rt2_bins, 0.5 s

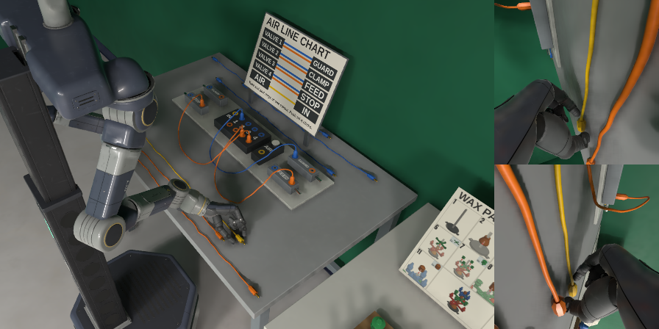R 275 -367 862, 0 -82 -58, 100 0 0, 15, tips 15 25 124, 16 68 125, 6 43 74, -10 40 66, -21 39 59. L 274 330 863, 0 82 -57, -100 0 1, 15, tips 15 -26 124, 15 -68 125, 6 -44 74, -10 -40 66, -21 -39 60. Base. Camera -221 -1030 1980, 45 56 -70, 79 -61 1

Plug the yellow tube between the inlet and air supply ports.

0 128 128 126 127 127 128 219 128 131 128 128 125 128 128 128 128 128 128 128 128 128 128 128 128 126 128 128 128 219 128 125 128 128 131 128 128 128 128 128 128 128 128 128 128 128 128 128
